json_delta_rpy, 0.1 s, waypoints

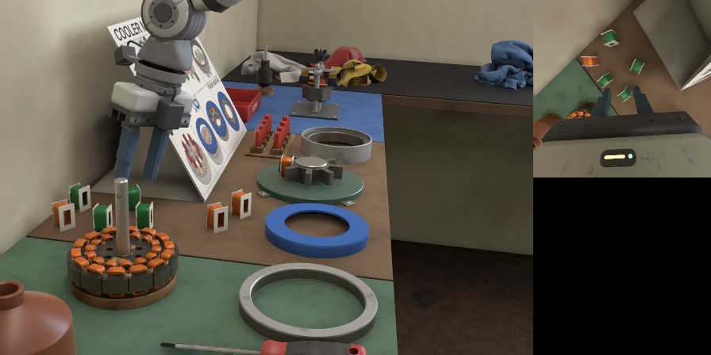R 769 -73 80, 23 8 -97, -59 -78 -20, 40. Camera 581 747 382, 1 -94 -34, -100 -2 5

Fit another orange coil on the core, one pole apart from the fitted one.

{"arm": {"position": {"x": 32.6, "y": 15.8, "z": -0.4}, "rotation": {"roll": 0.8, "pitch": -2.1, "yaw": -3.5}}}
